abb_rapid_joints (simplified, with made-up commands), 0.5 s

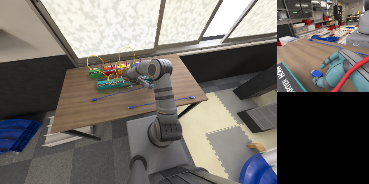R joints 7 50 30 97 -58 100 -133, 424 -59 21, 28 -74 -61, -93 -36 0, 16, tips 13 20 104, 13 59 105, 5 37 63. Torso joints 468. Base. Camera 7 144 626, 52 -11 -85, -21 -98 0
MoveAbsJ [7.1,49.8,30.0,97.1,-58.2,99.7,-133.3], v10, fine, tool0;
g_MoveTo 15.5;
Set_thumb [12.8,19.8,104.3];
Set_index [13.1,59.0,105.1];
Set_middle [5.1,36.8,62.5];
Set_torso [467.8];
Set_base [0.0,0.0,0.0];

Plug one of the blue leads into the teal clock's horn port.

MoveAbsJ [6.7,51.7,29.2,95.4,-59.0,99.2,-133.5], v20, fine, tool0;
g_MoveTo 15.8;
Set_thumb [13.4,19.2,104.2];
Set_index [12.8,59.1,105.0];
Set_middle [5.2,37.1,62.8];
Set_base [0.1,-0.2,0.0];
